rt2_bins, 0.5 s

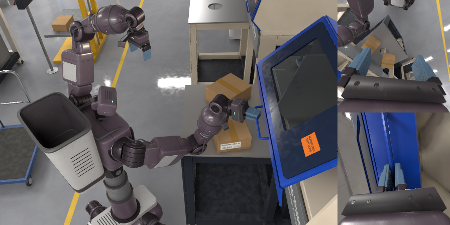R 497 -566 554, 26 -96 8, 6 -7 -100, 10. L 317 -31 708, 0 0 -100, 0 100 0, 94. Camera -342 -1117 1500, 43 59 -68, 76 -64 -8

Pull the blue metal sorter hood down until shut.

0 131 125 108 126 124 128 254 128 128 128 128 128 128 0
